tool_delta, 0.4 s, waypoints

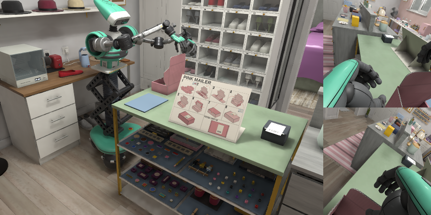R 159 431 1861, 14 99 7, 86 -9 -50, 44, tips 15 17 124, 20 78 125, 4 74 125, -13 76 122, -29 77 110. L 226 471 2000, -41 63 -67, -84 4 55, 23, tips 16 -30 123, 21 -67 125, 4 -68 125, -12 -70 122, -27 -72 109. Base. Camera 1594, 1 44 90, 100 -3 0

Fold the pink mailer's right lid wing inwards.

R407487484501524507516t500493500i501506500m499510501r500509500l500509500 L545499502497476506507t500505501i500498500m500499500r500500500l500499500 B500500500
